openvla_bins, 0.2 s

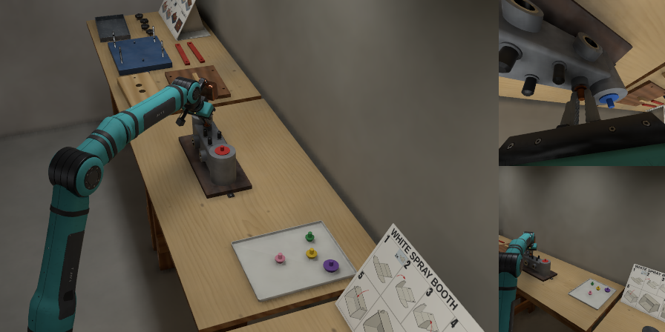R -159 -170 2276, 27 39 88, -88 -27 39, 11. Camera 2167, 0 -81 -58

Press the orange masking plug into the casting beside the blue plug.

128 128 128 127 128 129 70
